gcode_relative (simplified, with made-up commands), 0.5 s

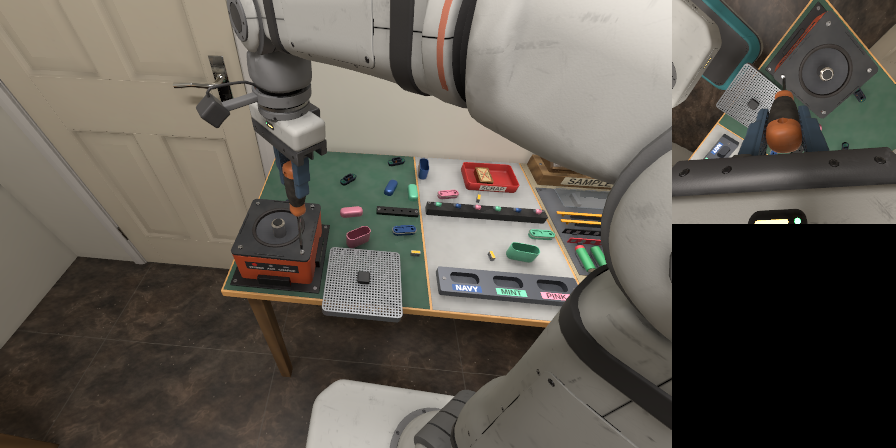R 352 276 274, 0 0 -100, 67 74 0, 31. Base. Head 8 48. Camera 2 161 579, 66 9 -74, 14 -99 0

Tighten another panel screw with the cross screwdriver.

G91 G1 X0.9 Y3.3 Z-0.8 A0.1 B0.0 C61.4 S21.6
